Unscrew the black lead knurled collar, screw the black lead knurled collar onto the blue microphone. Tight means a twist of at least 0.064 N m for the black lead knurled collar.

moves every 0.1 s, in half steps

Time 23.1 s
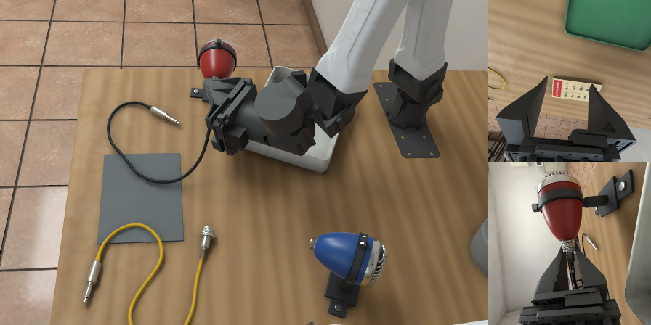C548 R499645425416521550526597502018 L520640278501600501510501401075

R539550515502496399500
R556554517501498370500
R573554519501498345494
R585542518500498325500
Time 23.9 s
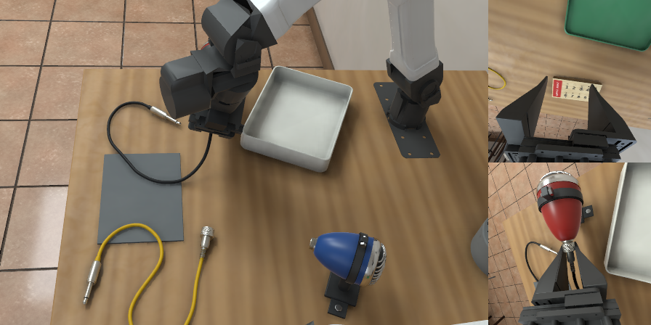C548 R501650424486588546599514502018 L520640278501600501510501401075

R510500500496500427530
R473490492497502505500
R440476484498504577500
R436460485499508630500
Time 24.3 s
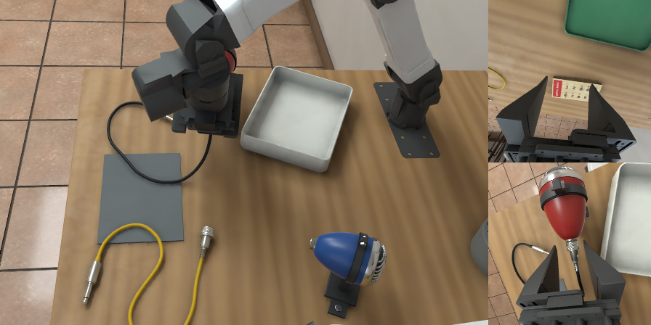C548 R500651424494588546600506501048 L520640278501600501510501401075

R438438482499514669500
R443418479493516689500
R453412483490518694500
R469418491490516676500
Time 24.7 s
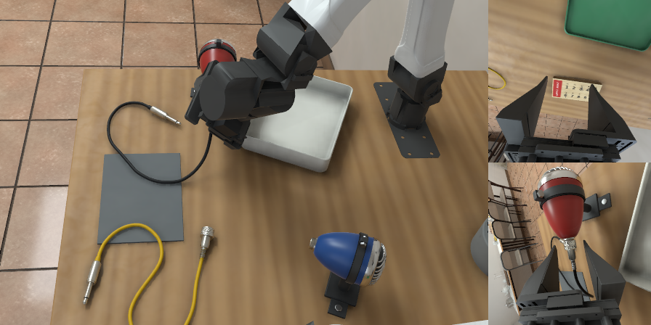C548 R499646424438563548572570502048 L520640278501600501510501401075

R483424496490516653500
R494438499493512623500
R500450502497510597500
R505478503501506562500
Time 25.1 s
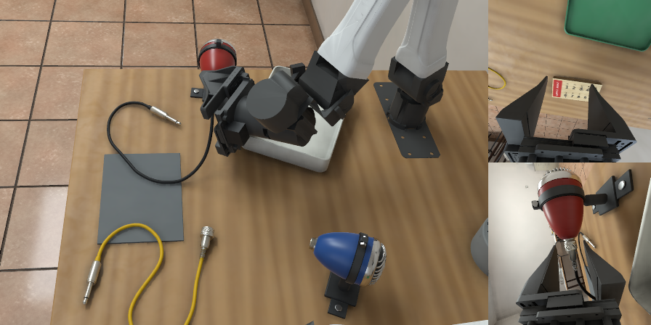C548 R499644424417525549529596501048 L520640278501600501510501401075

R509506504507502527466
R507516504505498495500
R504522501501496469500
R518538506500496434500
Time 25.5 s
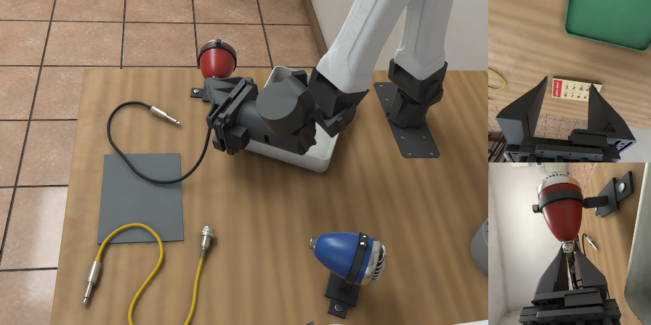C548 R500644425416521550526597502018 L520640278501600501510501401075

R536548514502496399500
R555552515503498370500
R572552517503498345494
R584542514500498325500
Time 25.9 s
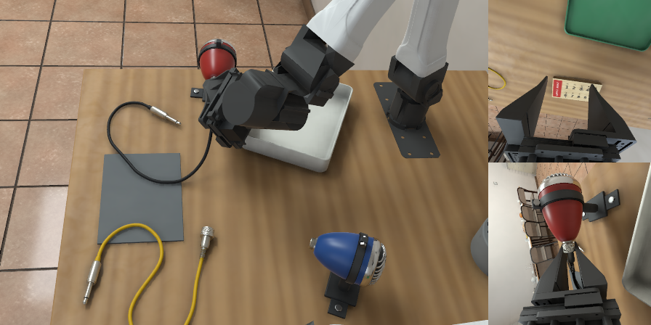C548 R499647425433557548566575502018 L520640278501600501510501401075

R590528513498496315500
R585514510497498320500
R574504507494498335500
R546502501494498376500
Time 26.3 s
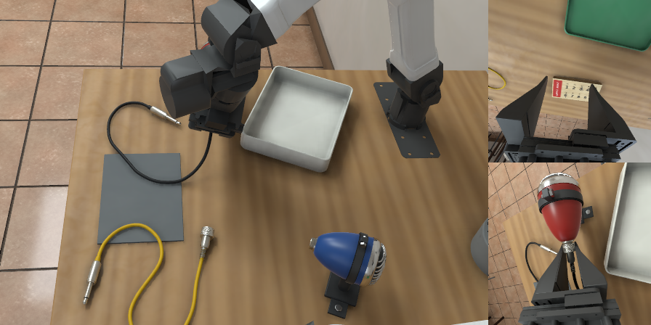C548 R501650424487588546599514502018 L520640278501600501510501401075

R518502498497500420500
R505500497497500455500
R501500496
hold
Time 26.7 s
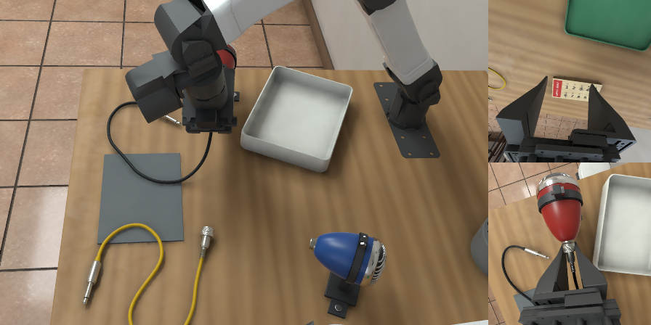C548 R502650425508588546599490502018 L520640278501600501510501401075

hold
R466490488497502548530
R437476480499506597500
R429458480499510646500
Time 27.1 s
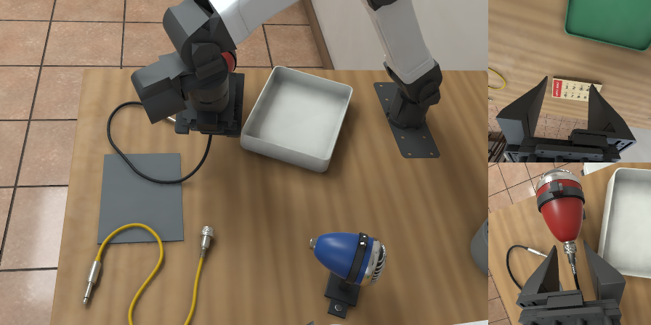C548 R501651425497588547600502502048 L520640278501600501510501401075

R427432479495512680500
R435418479493514695500
R449414486488518694500
R467420492490518676500
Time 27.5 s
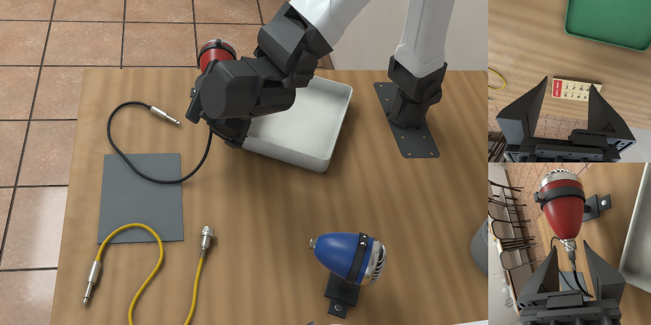C548 R499646424438563548572569502048 L520640278501600501510501401075

R481424497491516655500
R492436500494512625500
R499448502495510598500
R502476501501506562500
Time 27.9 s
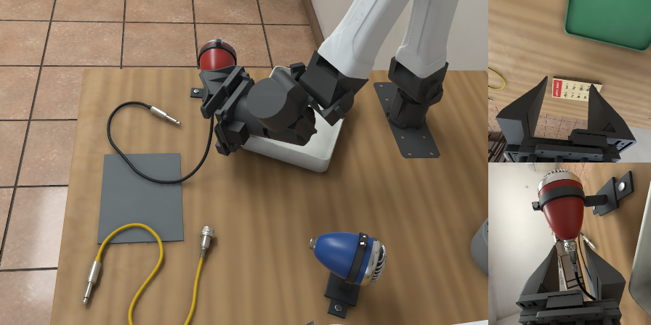C548 R499644425417525549529596501048 L520640278501600501510501401075

R506504501507502527466
R504518499505498495500
R504526499503496468500
R518534506503496435500
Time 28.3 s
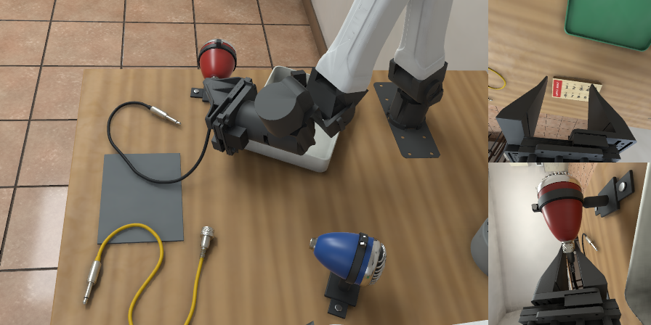C548 R499645425416522550526596502018 L520640278501600501510501401075

R538548513502496401500
R556552517501498370500
R572554517501500345494
R584542516500500327500
